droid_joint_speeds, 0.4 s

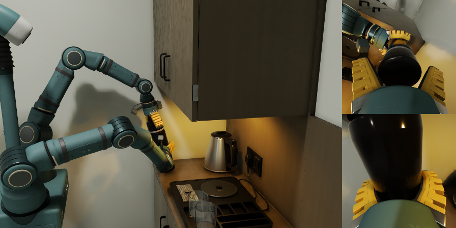R joints -14 77 9 71 96 54 15, 623 273 123, 12 99 2, 96 -12 25, 73. L joints -25 26 -37 97 -2 45 6, 590 263 241, 25 -2 -97, -22 97 -7, 87. Torso joints 169. Camera 341 -1384 733, 19 95 -25, 98 -20 0

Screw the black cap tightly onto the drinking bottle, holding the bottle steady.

[0.00, 0.00, 0.00, 0.00, 0.00, 0.00, 0.00, 0.27, 0.00, 0.00, 0.00, 0.00, 0.00, 0.00, 0.01, 0.46, 0.000]
